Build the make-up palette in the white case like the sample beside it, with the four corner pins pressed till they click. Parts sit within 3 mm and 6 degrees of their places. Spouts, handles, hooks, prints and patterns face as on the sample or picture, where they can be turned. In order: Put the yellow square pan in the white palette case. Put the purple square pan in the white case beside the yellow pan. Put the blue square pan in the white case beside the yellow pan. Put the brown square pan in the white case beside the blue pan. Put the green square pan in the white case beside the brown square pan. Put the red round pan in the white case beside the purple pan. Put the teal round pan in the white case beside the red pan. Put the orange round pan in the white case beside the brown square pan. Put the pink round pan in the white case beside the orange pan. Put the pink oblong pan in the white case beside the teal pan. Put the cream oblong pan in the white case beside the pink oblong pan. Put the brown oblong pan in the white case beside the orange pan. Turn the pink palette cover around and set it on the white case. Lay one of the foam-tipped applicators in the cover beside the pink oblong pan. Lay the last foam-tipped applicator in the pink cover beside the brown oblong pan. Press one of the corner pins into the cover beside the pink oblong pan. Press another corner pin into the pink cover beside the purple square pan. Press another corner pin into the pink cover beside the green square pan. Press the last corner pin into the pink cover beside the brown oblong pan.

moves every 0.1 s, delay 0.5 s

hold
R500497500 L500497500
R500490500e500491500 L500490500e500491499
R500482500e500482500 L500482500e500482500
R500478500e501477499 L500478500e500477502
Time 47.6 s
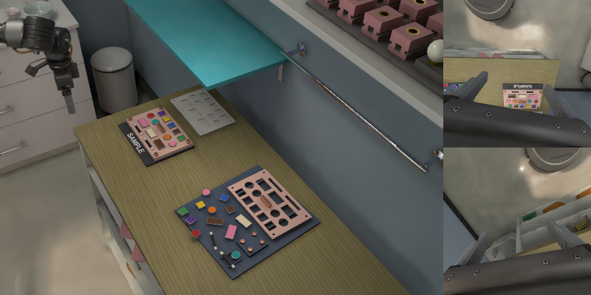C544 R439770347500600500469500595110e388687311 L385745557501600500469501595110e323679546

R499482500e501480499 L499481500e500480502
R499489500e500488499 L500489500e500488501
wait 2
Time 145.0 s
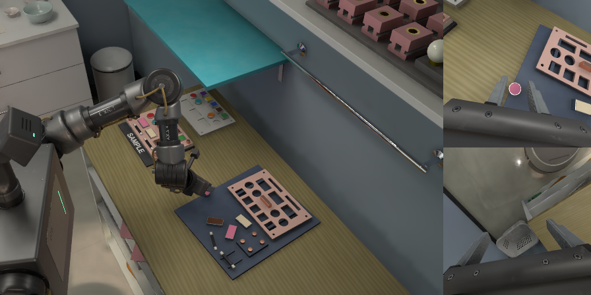C544 R488762339500600500486500599110e432679312 L491812528543575549575500434037e463710528

hold
hold
hold
L500500500500500500494
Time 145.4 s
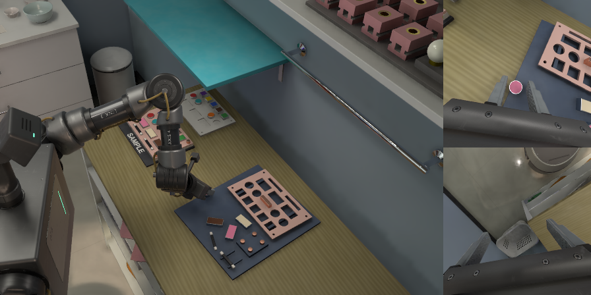C544 R488762339500600500486500599110e432679312 L491816528543576549575500434037e464714527

hold
hold
L500500500500500500494
hold
L500500500500500500494
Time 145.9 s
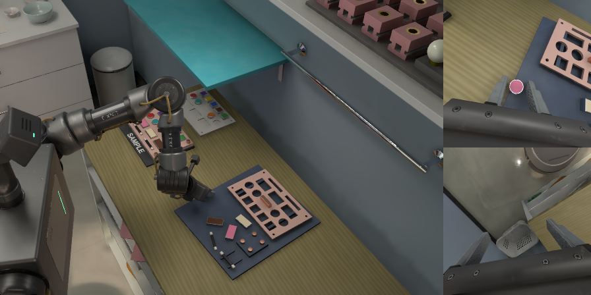C544 R488762339500600500486500599110e432679312 L491818528543575549575500434037e465715527

hold
L500500500500500500494
L500496500
L499490500
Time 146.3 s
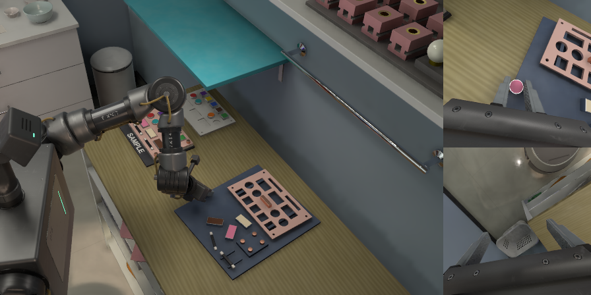C544 R488762339500600500486500599110e432679312 L491818528543575549575500434027e465715527

L500487505500502500500
L501490513500505500500
L502494524500509500500
L502495535500511500500
L504494544500513500500e459507580
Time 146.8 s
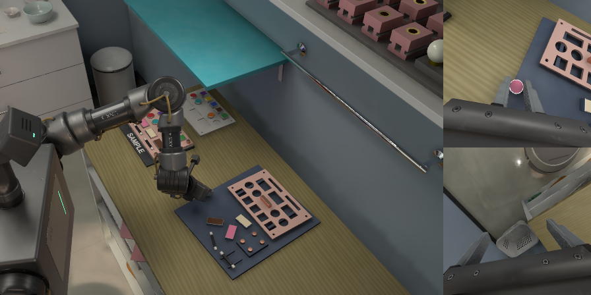C544 R488762339500600500486500599110e432679312 L491817528543575549575500434025e465715527

L504493550500513500500e442521596
L504495554499513500500e424535601
L505497556499514499500e414545590
L505499556500514499500e412548572
